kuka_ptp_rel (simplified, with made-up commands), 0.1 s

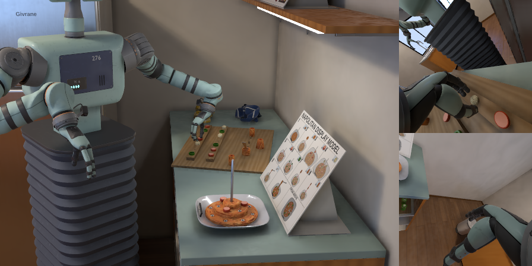R joints 38 56 -33 132 78 -115 100, 419 -203 250, 0 0 -100, 100 0 0, 81, tips 13 -10 103, 18 89 104, 3 90 105. L joints -52 44 35 84 135 -110 -93, -21 552 55, 0 0 -100, -27 96 0, 30, tips 12 -18 105, 18 -60 105, 4 -61 105. Torso joints 339. Base. Camera 1537 -735 752, -73 61 -32, 64 77 0

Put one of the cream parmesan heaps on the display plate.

L: PTP_REL {A1 1.03, A2 -0.92, A3 0.02, A4 -0.58, A5 -1.06, A6 -0.52, A7 -0.04}
L: GRIP(27.0)
L: SET_middle({middle_x 0.0, middle_y 1.6, middle_z 0.0})
